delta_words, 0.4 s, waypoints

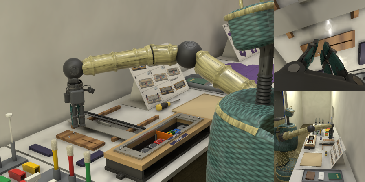R -260 623 1556, 2 100 -1, 32 -1 -95, 18. Base. Camera 698, -1 30 95, 100 2 0

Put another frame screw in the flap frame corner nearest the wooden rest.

R left 7 down 6 away 7 ccw 4 tipleft 1 B500500500
